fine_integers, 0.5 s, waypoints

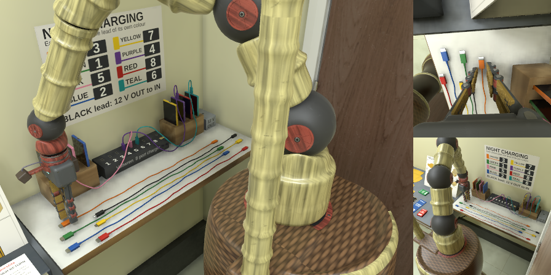R 528 272 30, 0 0 -100, 100 -1 0, 23. Base. Camera -239 533 695, 60 -62 -51, -72 -70 0
52794,27239,3027,22363,22036,64,2293,0,0,0

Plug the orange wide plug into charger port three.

52770,27214,1762,22283,22130,-45,1293,52,-18,2
